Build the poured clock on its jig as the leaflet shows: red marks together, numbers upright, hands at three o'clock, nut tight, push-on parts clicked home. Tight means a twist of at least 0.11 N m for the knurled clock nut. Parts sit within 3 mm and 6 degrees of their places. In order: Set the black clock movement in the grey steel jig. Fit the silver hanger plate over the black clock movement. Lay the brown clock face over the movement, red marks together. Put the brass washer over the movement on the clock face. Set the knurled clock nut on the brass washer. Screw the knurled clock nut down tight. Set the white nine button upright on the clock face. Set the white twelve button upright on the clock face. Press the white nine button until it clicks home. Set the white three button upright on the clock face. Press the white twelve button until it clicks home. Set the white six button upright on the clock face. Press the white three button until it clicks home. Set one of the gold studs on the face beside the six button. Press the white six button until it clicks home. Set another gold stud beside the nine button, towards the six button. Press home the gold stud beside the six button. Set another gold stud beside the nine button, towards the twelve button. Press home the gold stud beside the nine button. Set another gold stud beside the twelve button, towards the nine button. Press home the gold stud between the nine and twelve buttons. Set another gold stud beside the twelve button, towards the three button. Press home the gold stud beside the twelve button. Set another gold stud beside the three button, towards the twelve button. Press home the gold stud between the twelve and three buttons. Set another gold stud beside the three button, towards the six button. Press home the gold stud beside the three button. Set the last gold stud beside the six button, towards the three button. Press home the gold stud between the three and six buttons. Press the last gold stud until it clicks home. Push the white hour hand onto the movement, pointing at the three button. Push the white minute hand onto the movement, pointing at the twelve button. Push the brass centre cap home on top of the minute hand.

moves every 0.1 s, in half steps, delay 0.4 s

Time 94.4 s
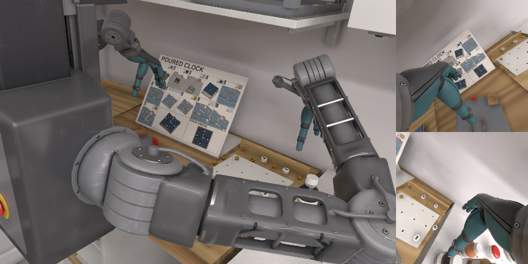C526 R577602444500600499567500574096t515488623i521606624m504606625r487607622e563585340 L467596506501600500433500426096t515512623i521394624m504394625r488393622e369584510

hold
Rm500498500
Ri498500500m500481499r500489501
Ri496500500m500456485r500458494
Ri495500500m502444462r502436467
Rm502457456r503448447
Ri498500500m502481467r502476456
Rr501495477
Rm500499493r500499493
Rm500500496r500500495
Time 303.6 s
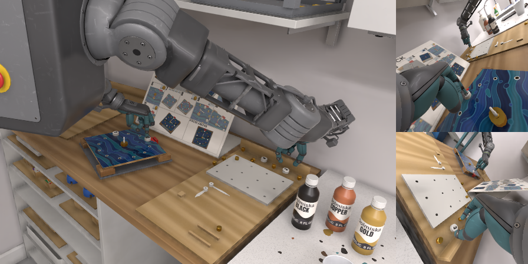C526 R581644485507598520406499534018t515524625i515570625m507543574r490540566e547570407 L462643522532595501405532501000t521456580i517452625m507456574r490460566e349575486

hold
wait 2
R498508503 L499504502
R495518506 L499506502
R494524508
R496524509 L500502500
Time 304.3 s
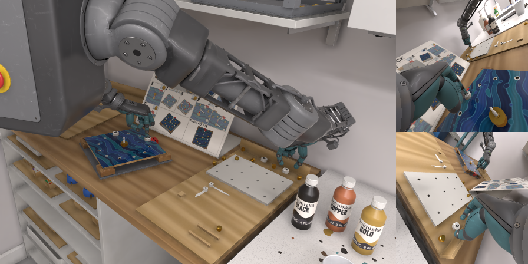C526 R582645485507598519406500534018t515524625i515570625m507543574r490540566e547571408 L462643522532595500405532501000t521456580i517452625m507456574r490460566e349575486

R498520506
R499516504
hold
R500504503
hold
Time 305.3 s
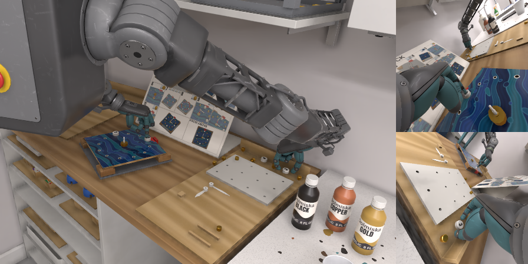C526 R581651487507598519406500534018t515524625i515570625m507543574r490540566e544572415 L462644523532595501405532501000t521456580i517452625m507456574r490460566e349576485

hold
R500502500t500507500i500494500
Rt500507500i500494500
Rt500506500i500494500
Rt500503499i500497499
Rt501507497i501493497m500500499r500500499
Rt501511496i502489496m500500497r500500497
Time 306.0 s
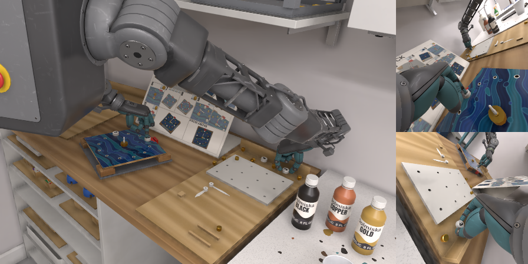C526 R581652487507598519406500533010t515530625i515566626m507543574r490540566e544572415 L462644522532595501405532501000t521456580i517452625m507456574r490460566e349576485

hold
Rt501511497m500500497r500500497
Rm500500497r500500497
Rm500500497
R500498500m500500497r500500497
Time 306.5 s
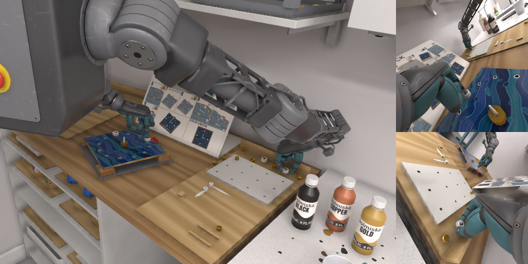C526 R581652487507598519406500533007t515532625i515563625m507543573r490540565e544572415 L462644522532595500405532501000t521456580i517452625m507456574r490460566e349576485

R500494500 L498506499
R498486499m500500497r500501497 L497514498
R496482499500502500500 L494522495i500501500
R490482500500504500500 L490534493
R480482500500508500500m500500497r500501498 L486540492e502514491
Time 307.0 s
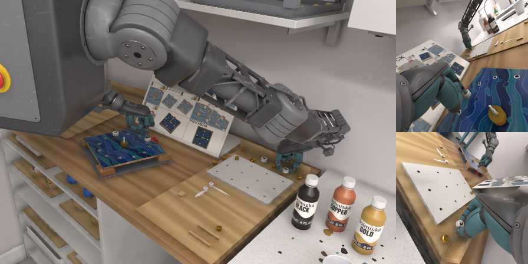C526 R581652487507598519406500533007t515532625i515563625m507543569r490540561e544572415 L462644522532595500405532501000t521456580i517452625m507456574r490460566e349576485

R471482498500510500500 L484546491e502514491
R462484497500512500500 L484546491499500504500i500499500
R457486498500514500500m500501499r500501499e513494442 L484544491i500501500
R448486499500518500500e513488442 L490536493
R441486498500520500500 L496524495
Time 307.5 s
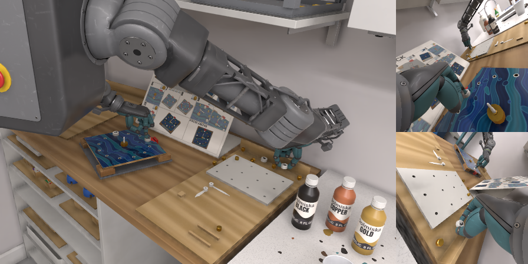C526 R579648487508598519407500536007t515532625i515563625m507544565r490541557e546572408 L461645522534594501406534501000t521456580i517452625m507456574r490460566e349577484

R434488498502522501500 L504512498
R431490498502524501500 L507500500i501503499
R424490501499526502500 L506492499i501503499
R419490505500528500500 L502482501
R411490506502532501500 L496470505500504503500
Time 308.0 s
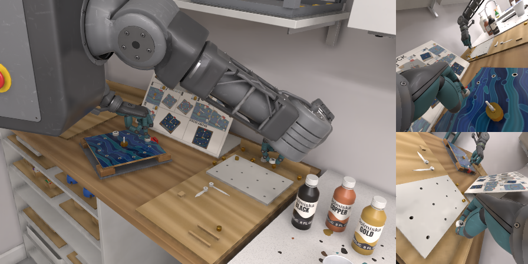C526 R567644488511598518413501549007t515532625i515563625m507544563r490543556e548571394 L461645522535594500406535501000t521456580i517450625m507456574r490460566e348577484

R405494504502534501500 L494462508501508506500i499499500
R405494504500532503500 L489462512500514510500
R410496503499530502500 L484468515502522514500
R415496504499530502500 L480476520502528517500e523466522
R416500502502530501500 L479480522501530518500
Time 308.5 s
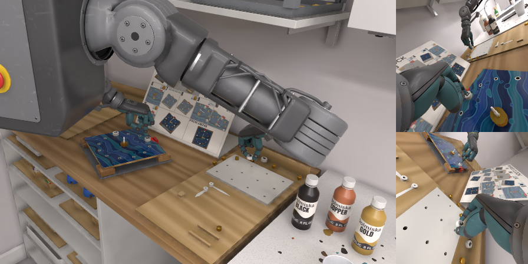C526 R547641488515598515427501568007t515532625i515563625m507544563r490543555e551566383 L461642523532595500405532502000t521456580i518454624m507456574r490460566e348574486

R415500504502530501500 L478484523503530520500
R410500503500532500500 L477490520504530518500
R406500505500534500500 L479492522507530518500
R406500505500534500500 L478494519505528516500
R406500505500534500500 L481498518506524515500
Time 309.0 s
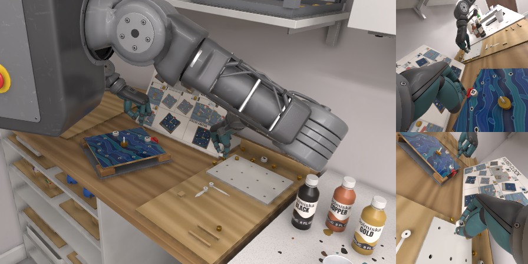C526 R524640489518598511448500585007t515532624i515563625m507544563r490543555e549568380 L457635527520598496404520521000t521456580i518455624m507456574r490460566e352566491

R406500505501534498500 L485502514506520512500
R405502504500534500500t502511497i501491498m500501500 L490502510504516508500
R404504505500534500500 L492502507504510505500
R402506504500534500500
R399506505501536498500
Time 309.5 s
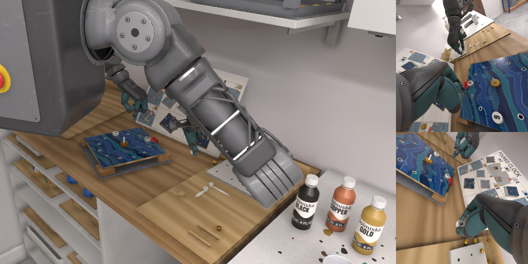C526 R501640490519598505474500597007t515532624i515563625m507544563r490543555e532589381 L451633532504600498411505545000t521456580i518455624m507456574r490460566e361561494

R400508503500534497500
R405508504498532499500 L500500500
R416508505500528500500e434514541
R432510504500524500500e471504548
R455512504501518498500e489500542
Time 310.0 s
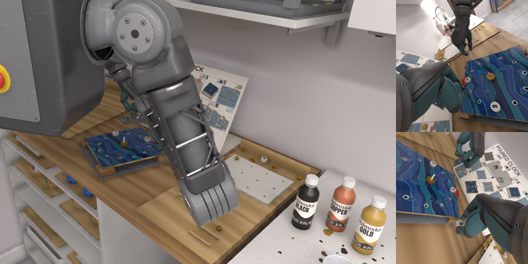C526 R476641491520598499505500600007t516533624i515564626m507545563r490543555e506606387 L449633534500600501414500552000t521456580i518455624m507456574r490460566e365560494

R469512502500512500500e490500527
R483508500t501510497i502489497e495500514
R496502499500502500500e499500504
hold
hold
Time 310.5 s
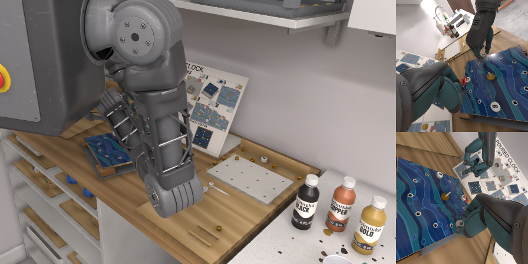C526 R456643492520598495529499596007t516533624i515564626m507545563r490543555e491609397 L449633534500600501414500552000t521456580i518455624m507456574r490460566e365560494

hold
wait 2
R500504497504496495500
R501508496508494493500
R499510494509494492500
R501506496506496495500
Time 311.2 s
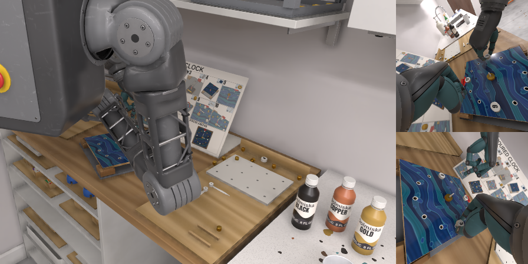C526 R454644492520598494531499595007t516533624i515564626m507545563r490543555e490609398 L449633534500600501414500552000t521456580i518455624m507456574r490460566e364560494

R498506499
R500506500t500509498
R500506500
R500504500
hold
